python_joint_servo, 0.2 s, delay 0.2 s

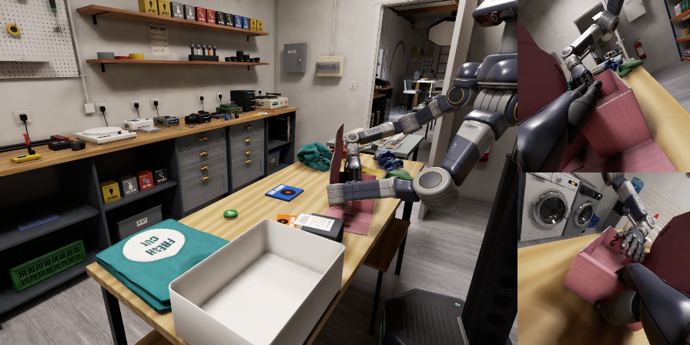R joints 46 58 -95 65 115 -70 -86, 442 -122 824, -15 20 -97, -7 97 22, 4, tips 18 44 123, 21 63 125, 4 63 124, -12 63 120, -28 66 109. L joints 44 47 -88 55 124 -75 -95, 430 74 817, -22 -49 -85, -3 87 -49, 28, tips 51 -105 75, 27 -143 97, 4 -153 102, -18 -145 97, -40 -123 85. Torso joints 615. Base. Camera 384 1221 1336, 36 -87 -33, -93 -38 -1
right.servo_j([0.809, 1.005, -1.657, 1.130, 2.000, -1.226, -1.498])
right.gripper.move(0.004)
right.move_thumb(0.018, 0.044, 0.123)
right.move_index(0.021, 0.063, 0.125)
right.move_middle(0.004, 0.063, 0.124)
right.move_ring(-0.012, 0.063, 0.120)
right.move_little(-0.028, 0.066, 0.109)
left.servo_j([0.763, 0.820, -1.535, 0.962, 2.157, -1.306, -1.651])
left.gripper.move(0.028)
left.move_thumb(0.051, -0.105, 0.075)
left.move_index(0.027, -0.143, 0.097)
left.move_middle(0.004, -0.153, 0.102)
left.move_ring(-0.018, -0.145, 0.097)
left.move_little(-0.040, -0.123, 0.085)
torso.move(0.615)
base.move(0.000, 0.000, 0.000)

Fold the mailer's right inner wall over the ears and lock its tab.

right.servo_j([0.783, 0.963, -1.661, 1.057, 2.001, -1.223, -1.525])
right.gripper.move(0.000)
right.move_thumb(0.018, 0.061, 0.116)
right.move_index(0.021, 0.057, 0.122)
right.move_middle(0.004, 0.062, 0.123)
right.move_little(-0.027, 0.065, 0.109)
left.servo_j([0.752, 0.815, -1.531, 0.940, 2.163, -1.312, -1.658])
left.gripper.move(0.029)
left.move_thumb(0.051, -0.105, 0.074)
torso.move(0.613)
